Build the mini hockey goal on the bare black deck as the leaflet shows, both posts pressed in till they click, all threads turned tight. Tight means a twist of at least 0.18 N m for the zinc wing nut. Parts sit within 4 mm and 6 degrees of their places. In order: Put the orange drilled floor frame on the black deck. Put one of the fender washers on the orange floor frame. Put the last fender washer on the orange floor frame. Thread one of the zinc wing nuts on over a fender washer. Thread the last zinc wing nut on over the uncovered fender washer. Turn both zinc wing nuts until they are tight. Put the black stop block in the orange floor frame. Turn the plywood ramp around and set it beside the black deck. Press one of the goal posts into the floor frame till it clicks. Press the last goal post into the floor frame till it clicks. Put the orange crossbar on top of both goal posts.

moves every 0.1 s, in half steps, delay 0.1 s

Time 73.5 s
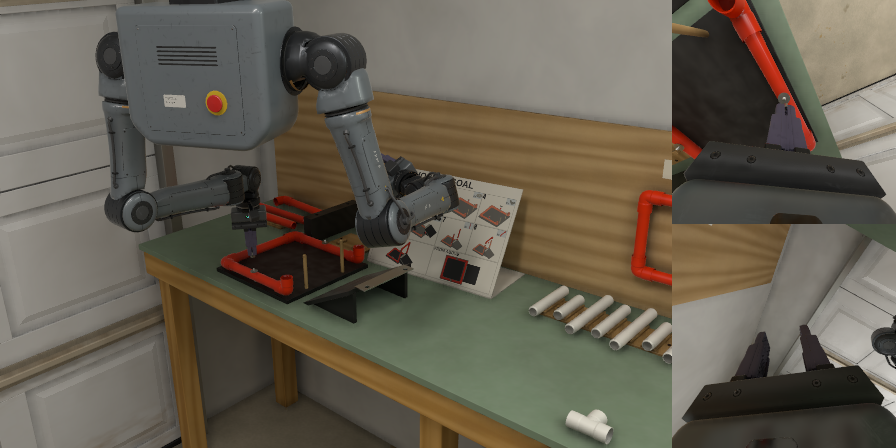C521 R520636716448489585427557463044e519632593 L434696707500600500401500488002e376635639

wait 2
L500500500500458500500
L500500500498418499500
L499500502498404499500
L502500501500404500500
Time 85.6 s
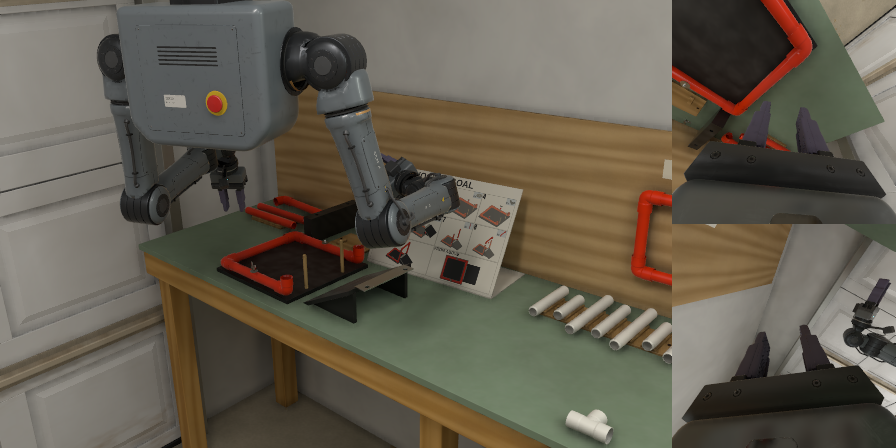C521 R522637716450489586426556464044e519633593 L420675745504597524402500518038e382636650

L505498502 B535489449
B542487439
B545486435
B544486435
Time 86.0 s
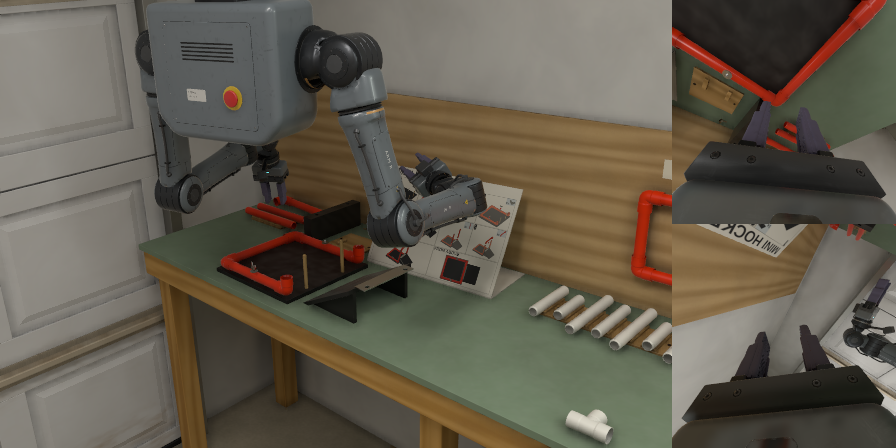C521 R549636713464489593421557476044e525633592 L454675759508597523406500533038e398636668

B540487440
B534489450
R498502499 B525492463
B514496479
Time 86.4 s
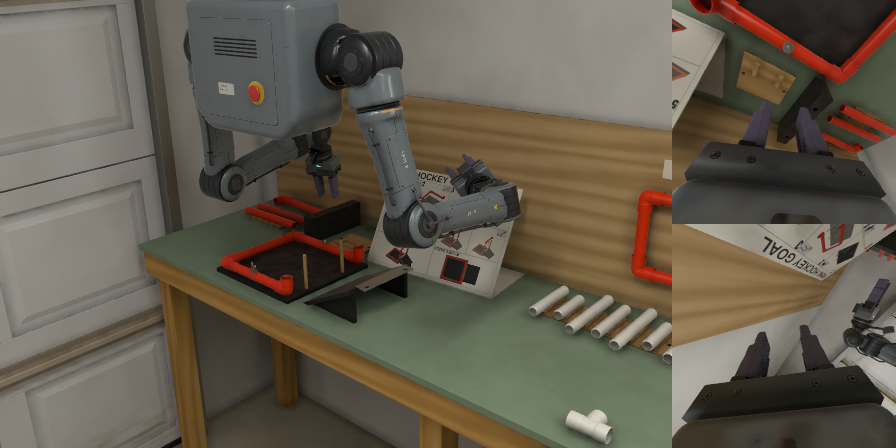C521 R577636706481489597418557490044e533633590 L491675767512597521413500549038e421636689

hold
hold
hold
hold
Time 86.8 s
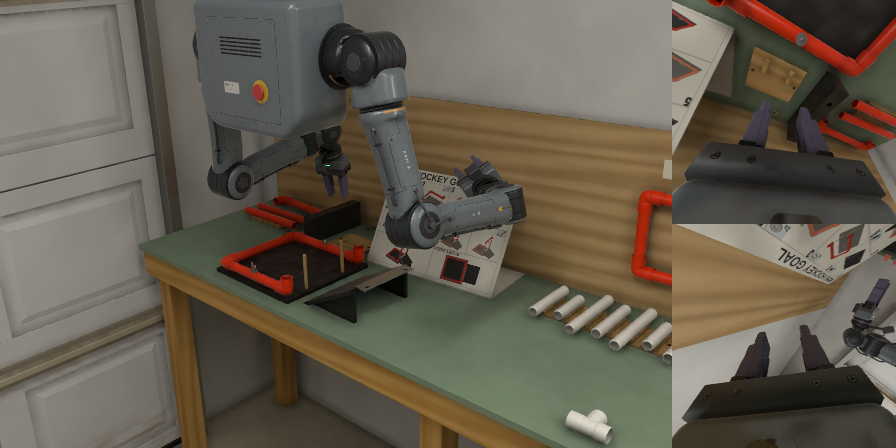C521 R580636704483489598418557492044e535633590 L495675767513597521414500551038e426636692

hold
hold
L505508509499502497500
L511520518496502494500
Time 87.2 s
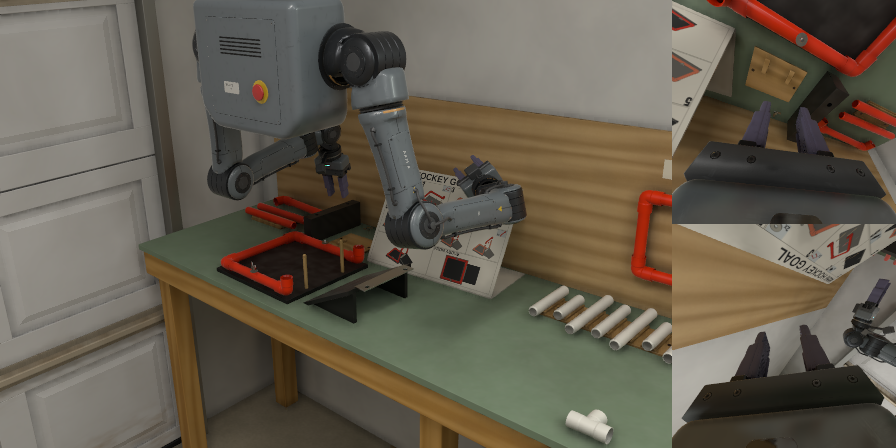C521 R580636704483489598418557492044e534633590 L495675767513597521414500551038e426636692

L519536535493504492500
L525550551492504490500
L532564565492504490500
L537576574491504491500
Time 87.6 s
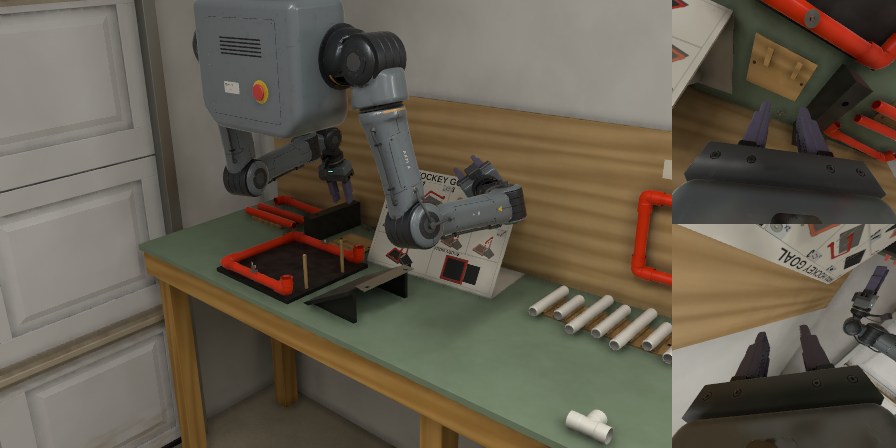C521 R580636704483489598418557492044e534633590 L500685777520597515416509553038e436635693

L546576578498502495500
L552572579506500501500
L547562570511496509500
L541548560512492512500
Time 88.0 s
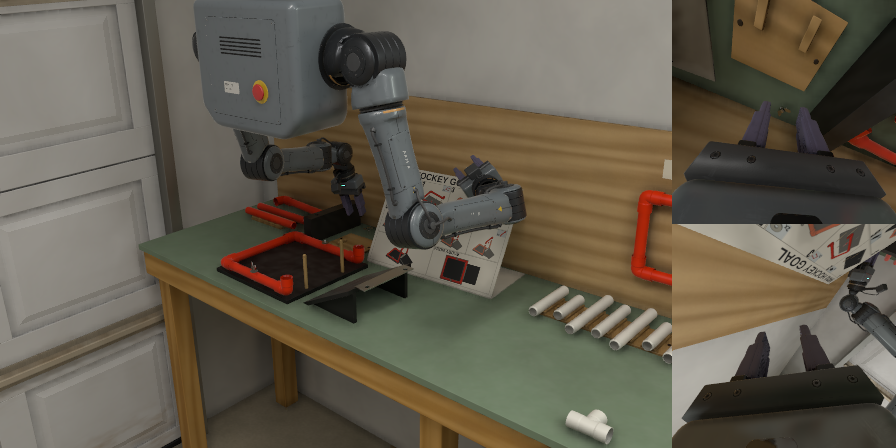C521 R580636704483489598418557492044e534633590 L510701793522597514417511554038e445631712

L528534544510492511500
L516520527507496510500
L506508511504498506500
hold
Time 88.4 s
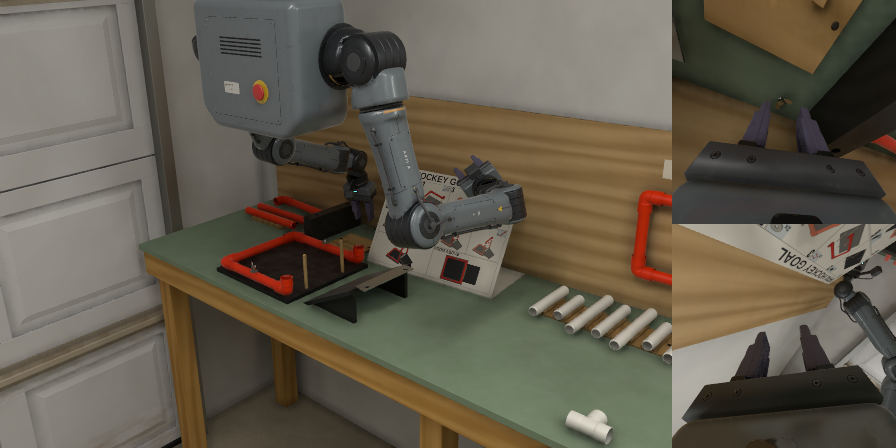C521 R580636704483489598418557492044e534633590 L516708801513597520414501551038e452623725

hold
hold
hold
L501512503
L503526503
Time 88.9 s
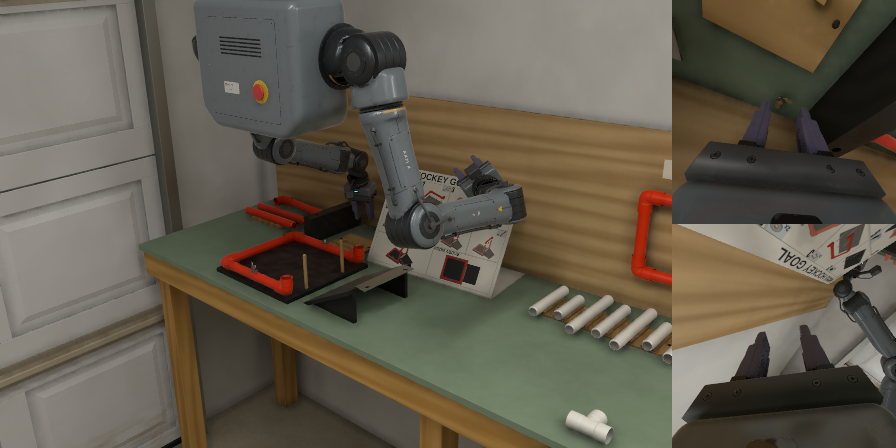C521 R580636704483489598418557492044e534633590 L516708801513597521414501551038e453623726

L506538507
L506544507
L504536506
L503522503
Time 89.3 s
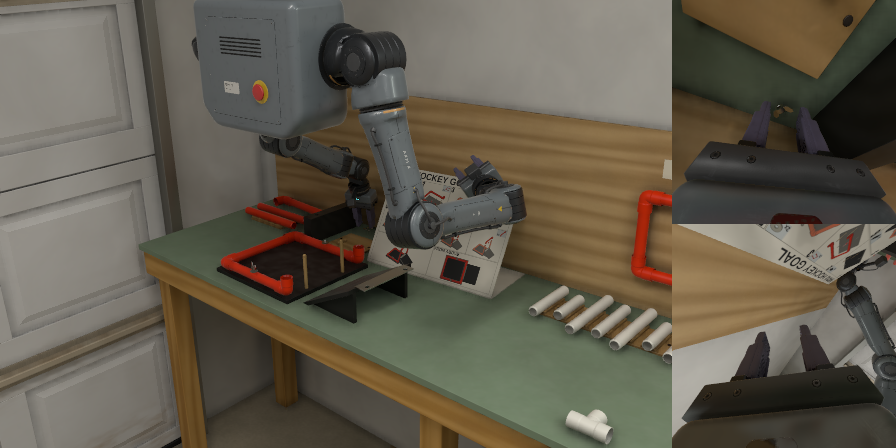C521 R580636704483489598418557492044e534633590 L516716803513597521414501551038e458618731

L501510503
hold
L498500499499498502500
L498500499499498502497
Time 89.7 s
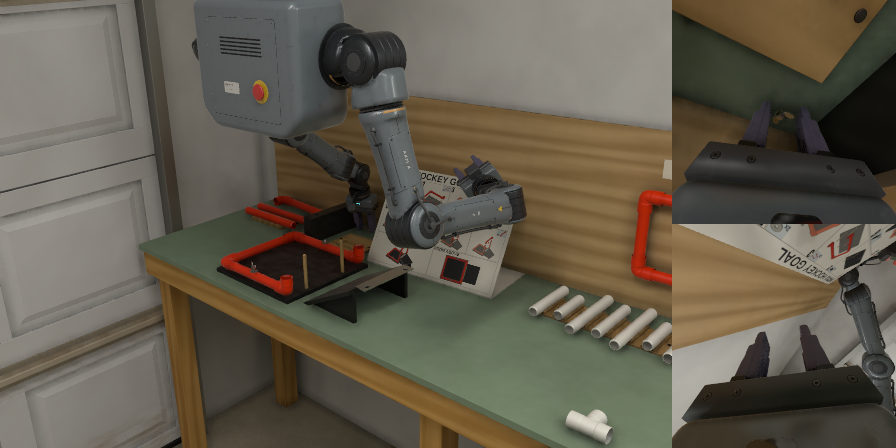C521 R580636704483489598418557492044e534633590 L517719803513597521414501551038e462613735

hold
hold
hold
L500500500500500500497
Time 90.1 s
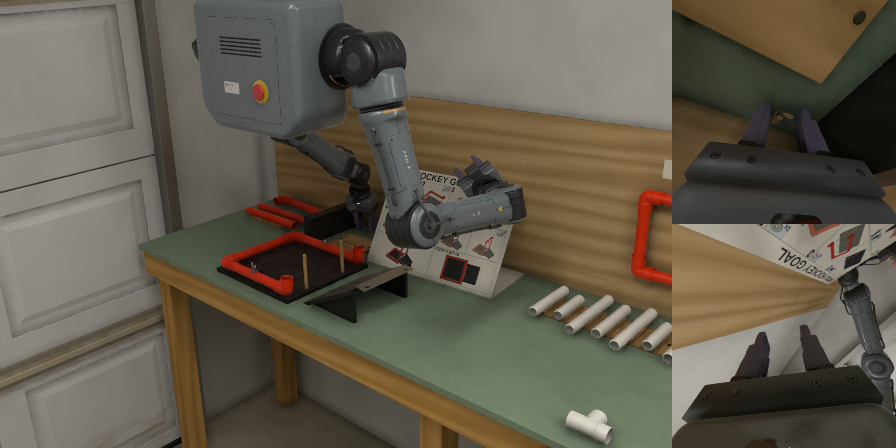C521 R580636704483489598418557492044e534633590 L517719803512597521413500550035e463613735

hold
L500500500500500500497
hold
L500500500500500500497
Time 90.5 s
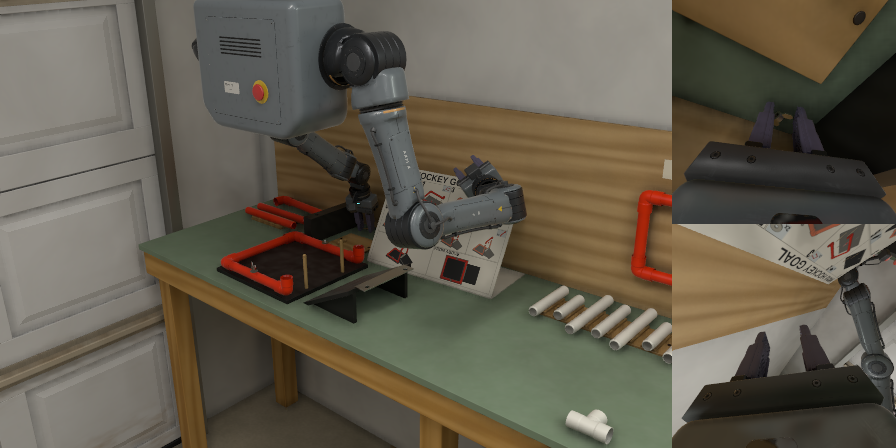C521 R580636704483489598418557492044e534633590 L517719803512597521413500550029e463613735

hold
L500500500500500500497
hold
L500500500500500500497
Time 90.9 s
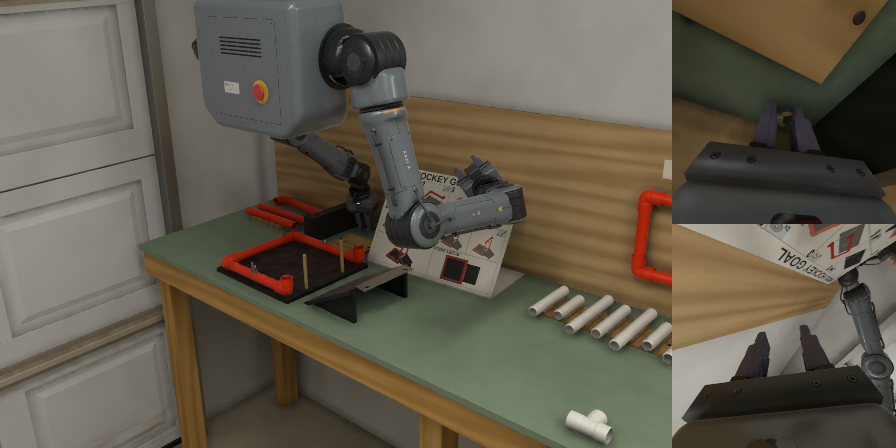C521 R580636704483489598418557492044e534633590 L517719803512597521413500550023e463613735

hold
L500500500500500500497
hold
L500500500500500500497
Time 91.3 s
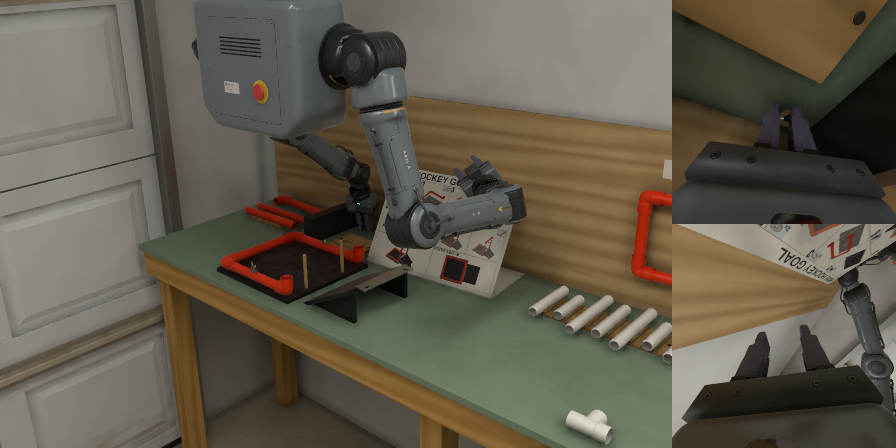C521 R580636704483489598418557492044e534633590 L517719803512597521413500550017e463613735

hold
L500500500500500500497
hold
L500500500500500500497
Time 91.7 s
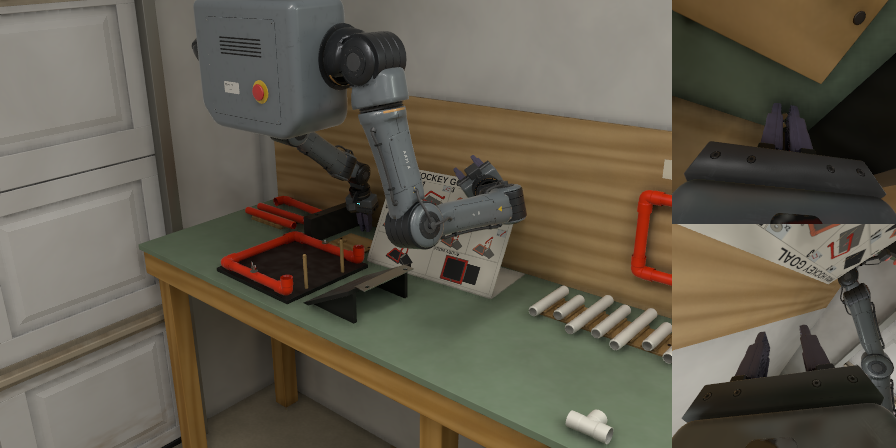C521 R580636704483489598418557492044e534633590 L517719803512597521413500550011e463613735

hold
hold
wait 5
L499500497500504500500
L497500492500510500500
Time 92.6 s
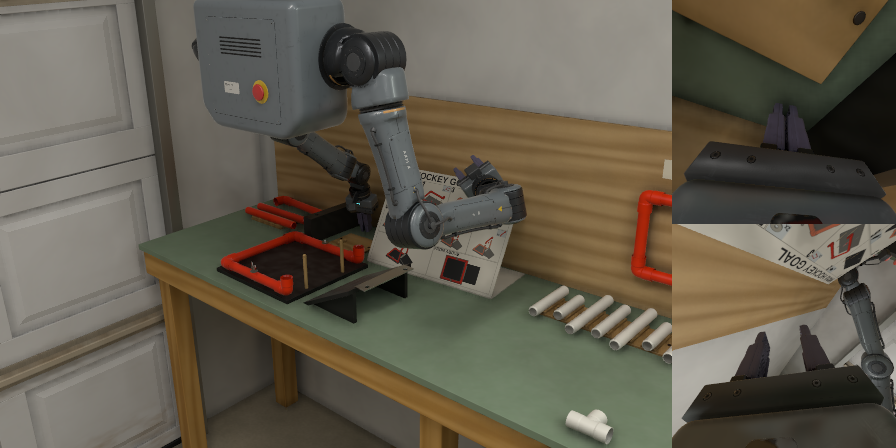C521 R580636704483489598418557492044e534633590 L517719803512597521413500550008e463613735

L493500486500516500500
L490500478500522500500
L491500476501524498500
L492500479500524500500
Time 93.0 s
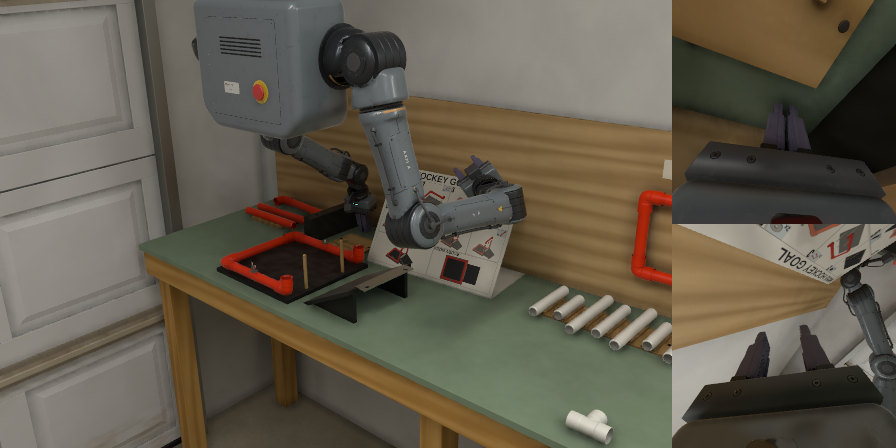C521 R580636704483489598418557492044e534633590 L516718800514597519420500560008e457618731

L493500486500518500500
L497500492500512500523
L499502493
hold
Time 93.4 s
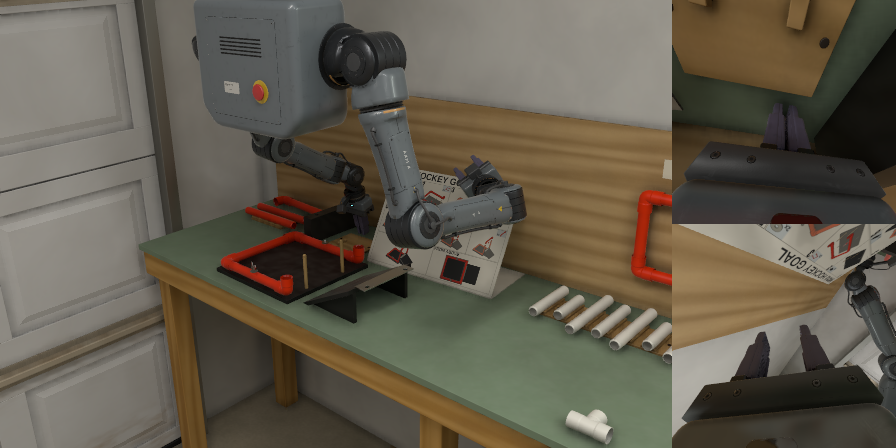C521 R580636704483489598418557492044e534633590 L514718797517597517428500570008e452622728

hold
hold
hold
hold
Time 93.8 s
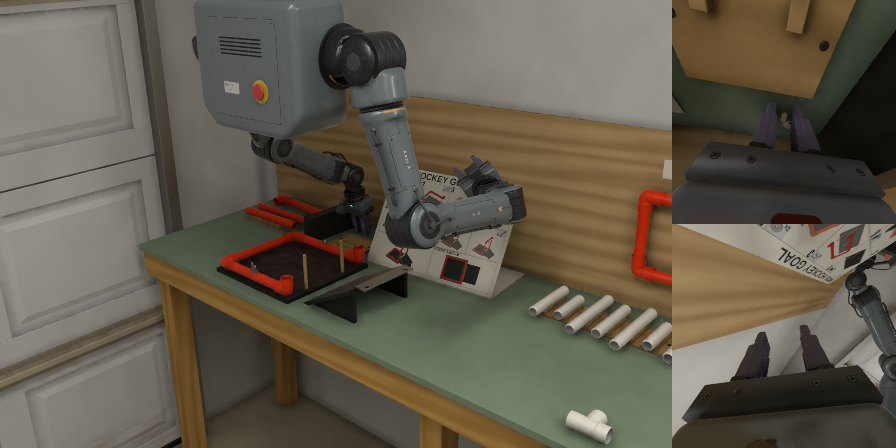C521 R580636704483489598418557492044e534633590 L514719796517597517429500571030e452622728

hold
hold
hold
L498490499
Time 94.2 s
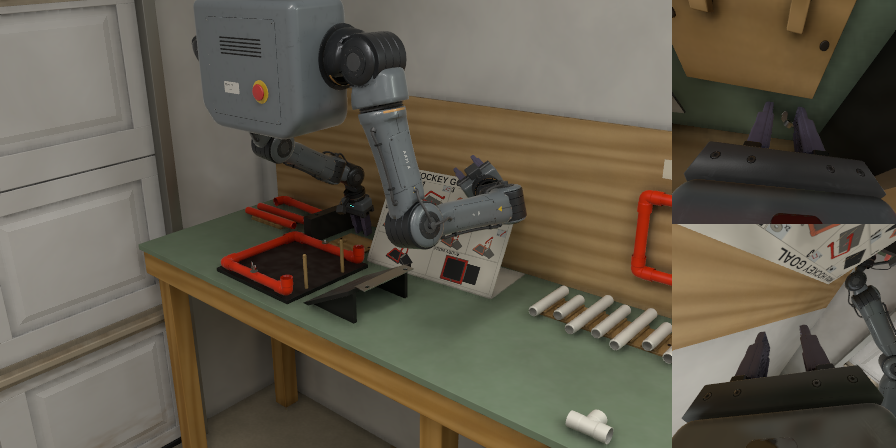C521 R580636704483489598418557492044e534633590 L514719796517597517429500571031e452622728

L497478497500500500512
L492466494
L491456491
L490462493
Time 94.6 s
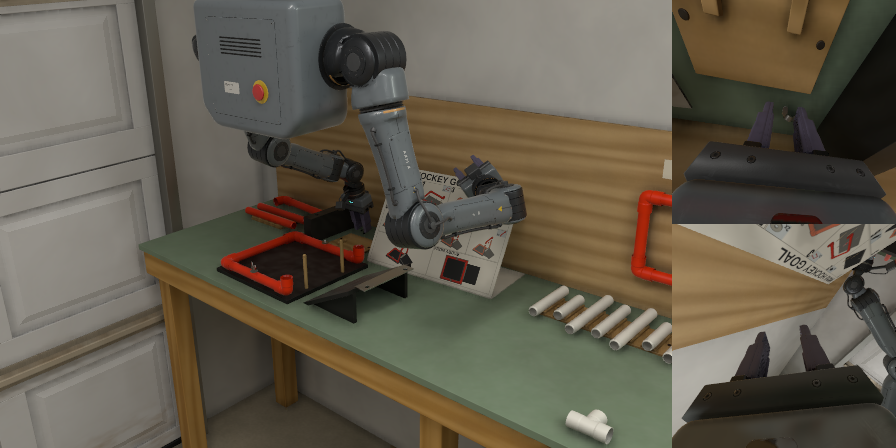C521 R580636704483489598418557492044e534633590 L514714796517597517429500571031e448625725

L494474495
hold
L500496500
hold
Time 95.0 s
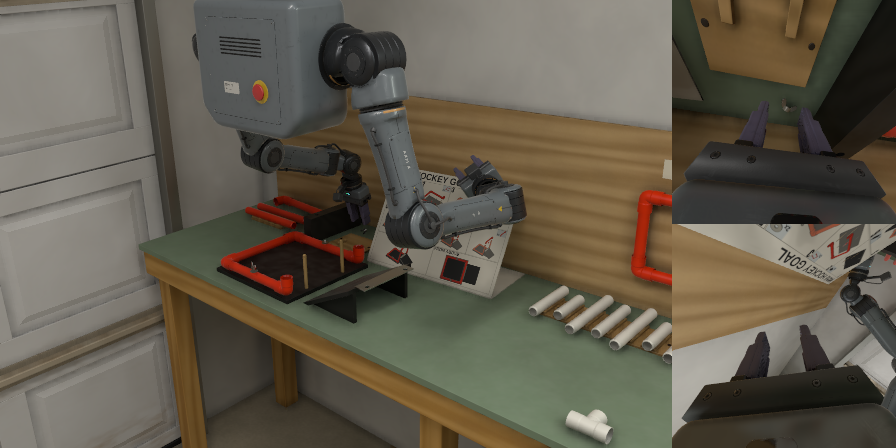C521 R580636704483489598418557492044e534633590 L512708794517597517429500571043e445627722

hold
hold
L501498498500496500497
L500494496500492500500
L497486492500484500500
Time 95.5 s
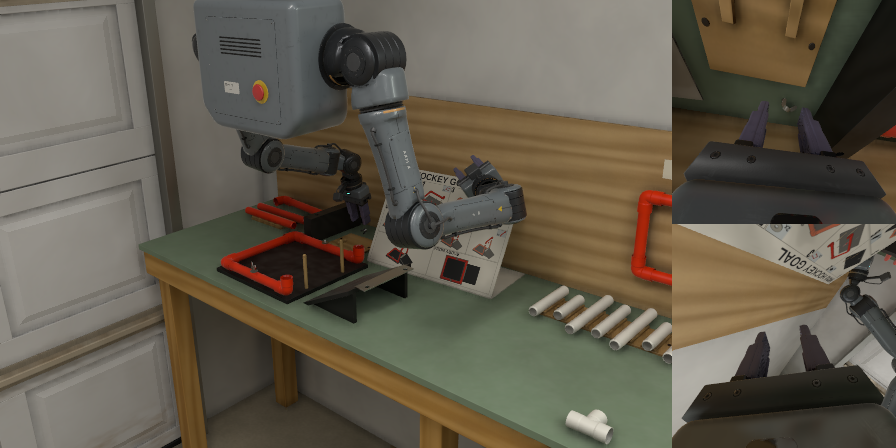C521 R580636704483489598418557492044e534633590 L512707794517597517428500570043e445627722

L493478490497476501500
L492472488497466503500
L491464485497458503497
L491458481499452502500
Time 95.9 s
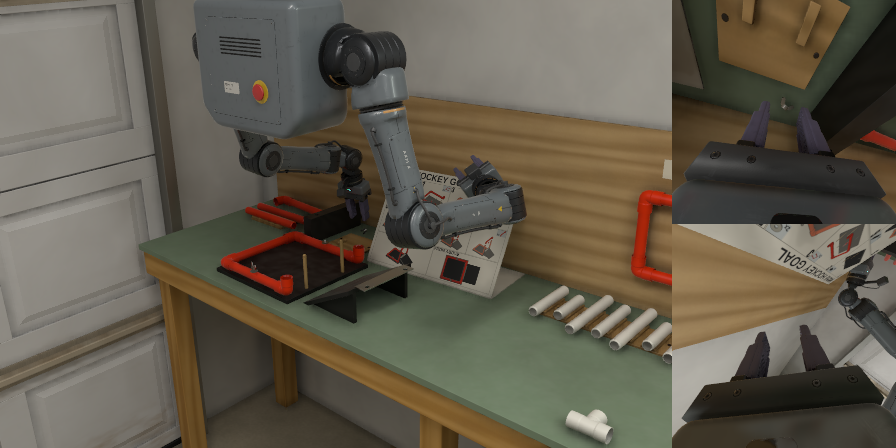C521 R580636704483489598418557492044e534633590 L511703792513597519417500556040e444629718

L488454479499446502497
L488452479499444502500
L489454480502446501497
L491456481502450501500
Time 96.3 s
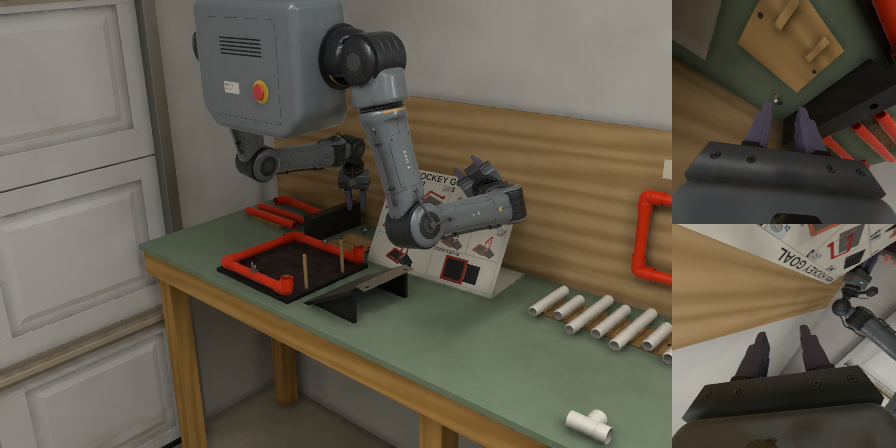C521 R580636704483489598418557492044e534633590 L509693788504598521402500519034e442631714

L490462482502456501497
L492468488502464501500
L493476490502472501500
L496484494503482499500
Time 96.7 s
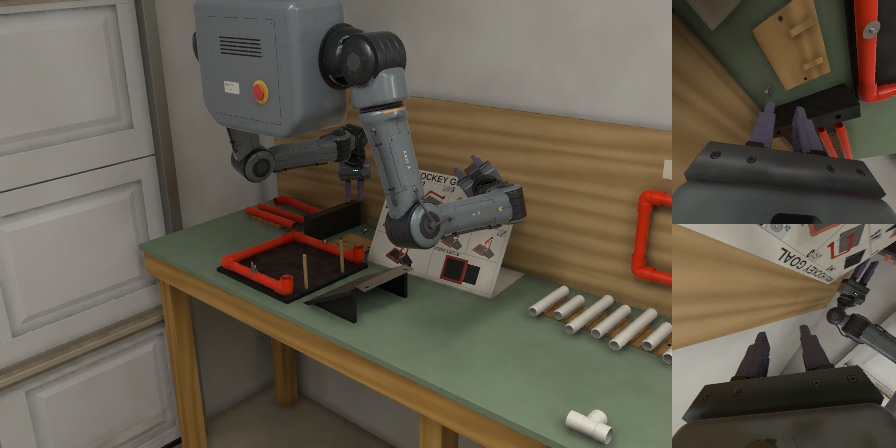C521 R580636704483489598418557492044e534633590 L507684784496597523401500485028e438631716

L498490495502488501500
hold
L500498500
hold
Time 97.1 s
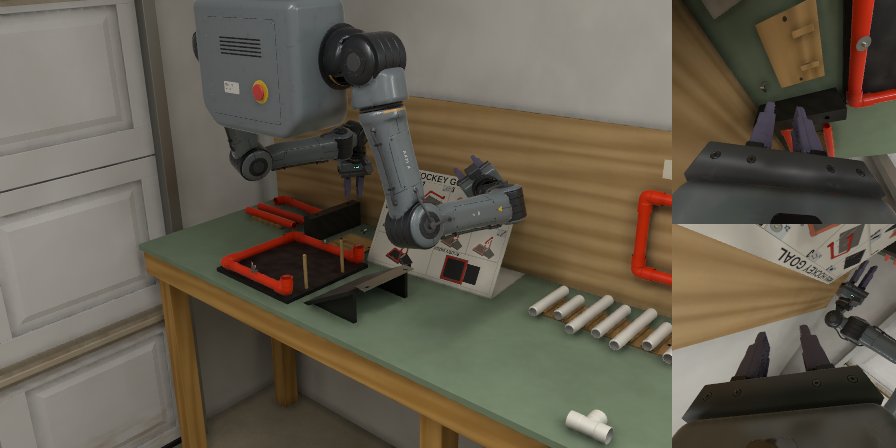C521 R580636704483489598418557492044e534633590 L506681783493597524403500474028e437630718

hold
hold
R500510500e500510500 L500510500e499512497
R500528500e500528500 L500528500e499528497
R500540500e500540500 L500540500e501540498
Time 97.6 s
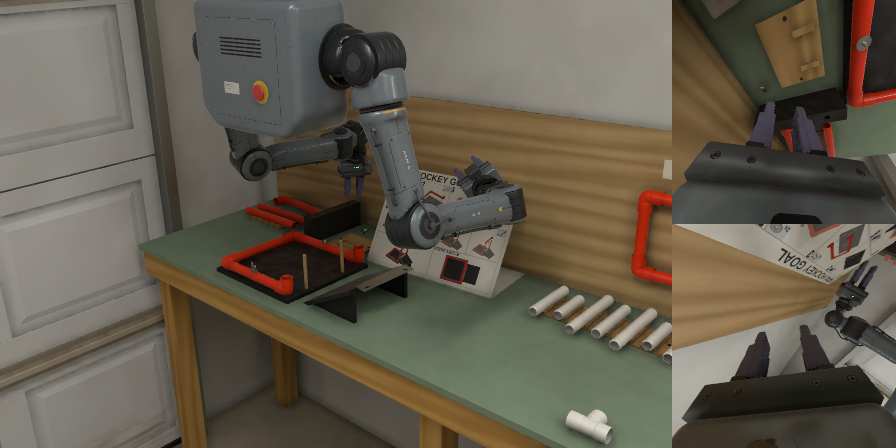C521 R580637704483489598418557492044e534633590 L506682783494597524403500475028e437631718

R500542500e500542500 L500542500e501542498
R500538500e500540500 L500538500e500540500
R500528500e500532500 L500528500e500532500
hold
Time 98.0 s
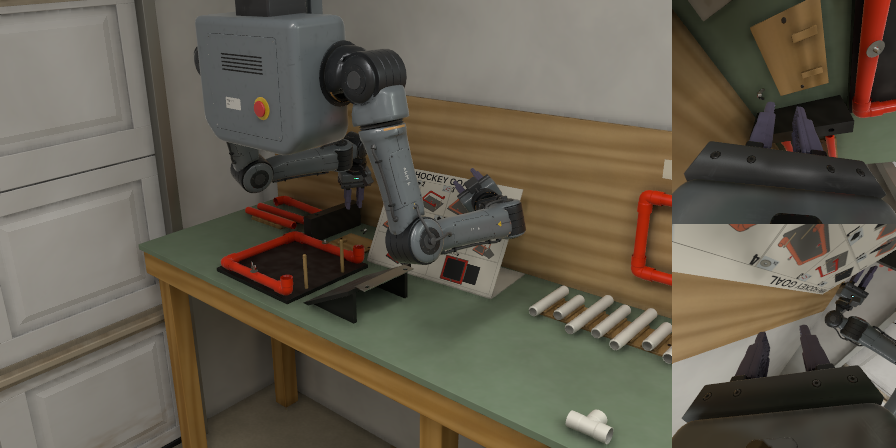C521 R580646704483489598418557492044e535642590 L506691783494597524403500475028e437640717

hold
hold
hold
hold
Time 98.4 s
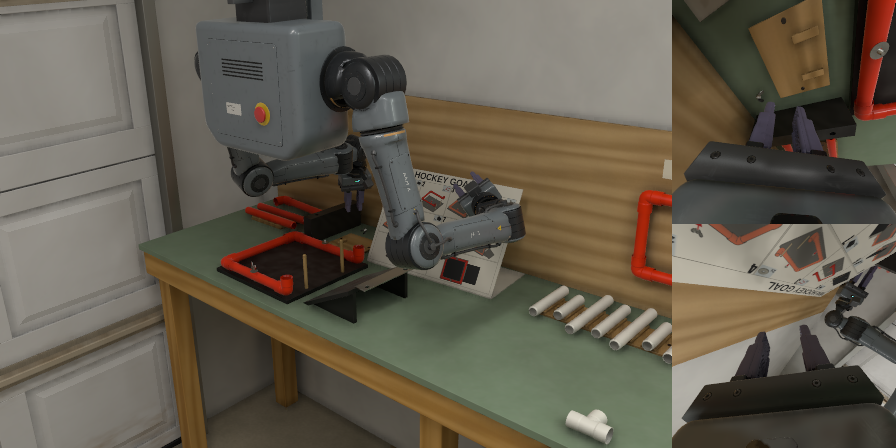C521 R580648704483489598418557492044e534644590 L506693783493597524403500475028e437641718

L506508507
L510518516
L519530531
L528544546
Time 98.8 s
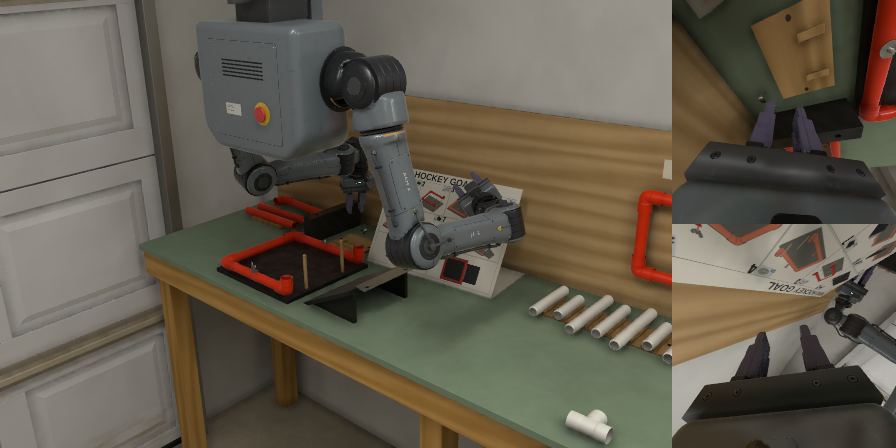C521 R580648704483489598418557492044e534644590 L507695785493597524403500475028e439641718

L532550550501500498500
L531548547
L522536534
L514520522
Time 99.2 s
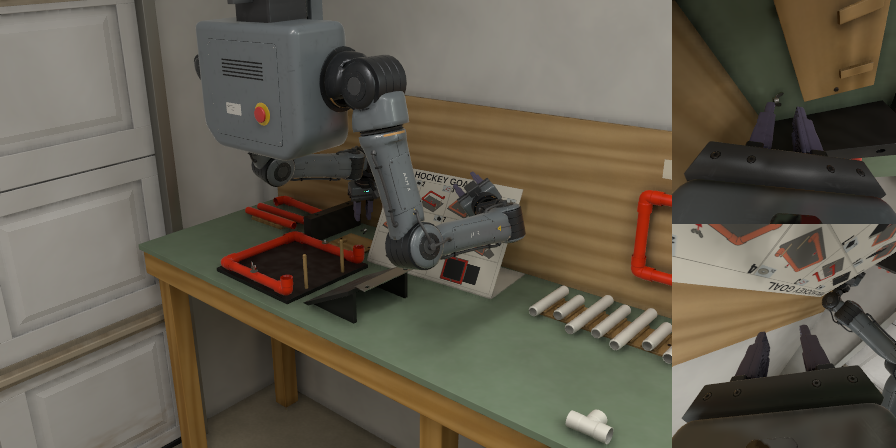C521 R580648704483489598418557492044e534644590 L514706796494597524403500475028e451636722

L507510510
hold
hold
hold
hold
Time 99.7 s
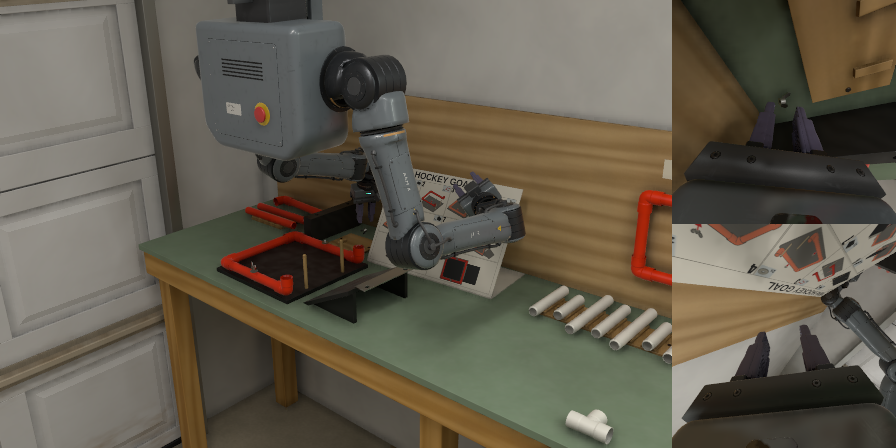C521 R580648704483489598418557492044e534644590 L515708798494597524403500475028e455634724

L500498500497502501516
L500496500497508501500
L500494500495516502500
L497494497490522502500
L500492496488532503500
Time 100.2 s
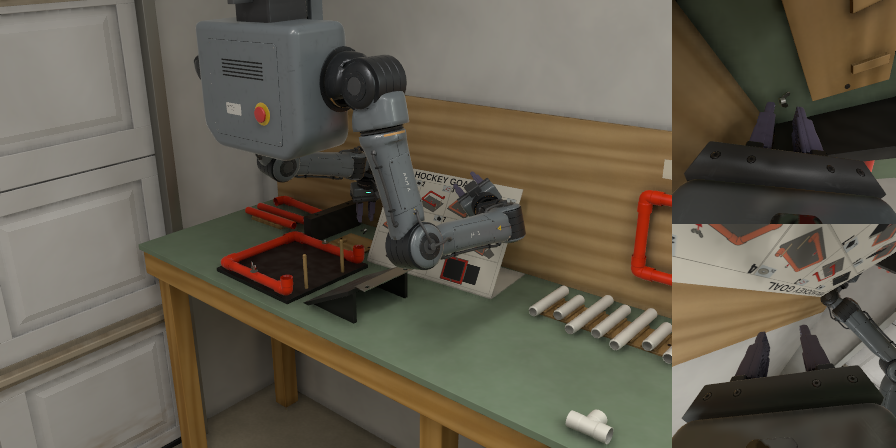C521 R580648704483489598418557492044e534644590 L515707797494597522402499481028e455634724

L502492495488542503500
L502494496488548503500
L501498498490552502500
L499502502491554500500
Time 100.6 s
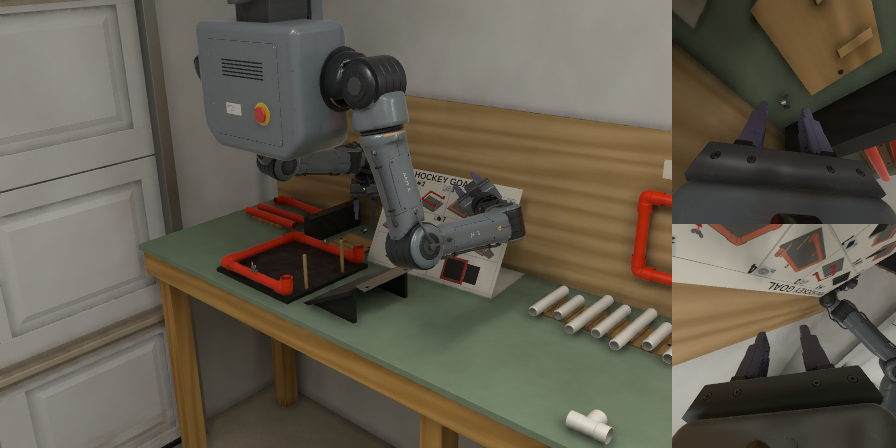C521 R580648704483489598418557492044e534644590 L516706796498599514401496511044e455634725

L498506505492556498500
L498506510495556496500
L498504510498556495500
L498504508498556495500
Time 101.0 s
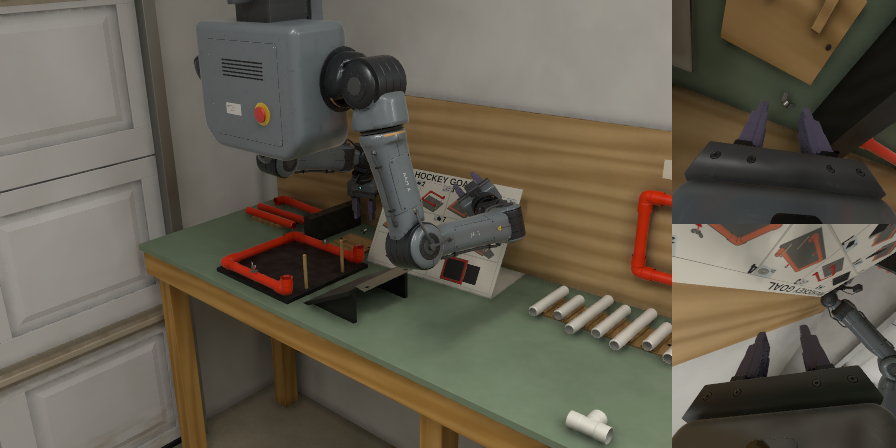C521 R580648704483489598418557492044e534644590 L515706798503600508415499552044e454633728

L500502509499554493500
L501500507501550494500
L502502505502546496500
L504506502503538499500
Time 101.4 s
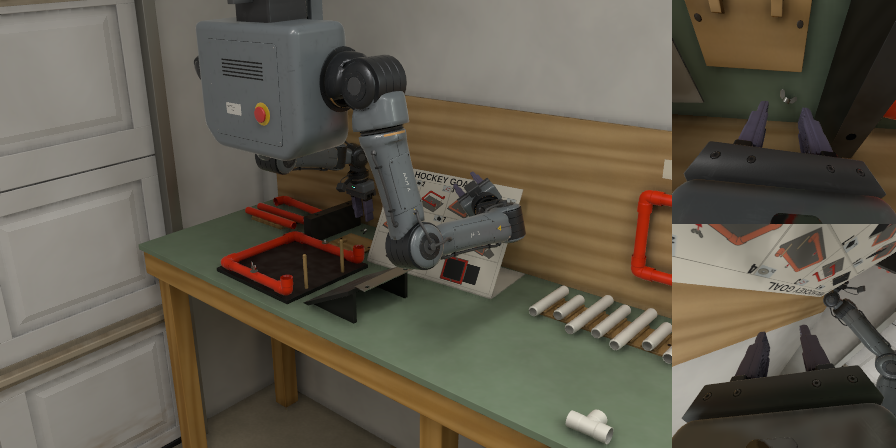C521 R580648704483489598418557492044e534644590 L515707800511599505443502582044e453631731

L505504504502528501500
L501504503502518501500
L502502501502510501500
hold
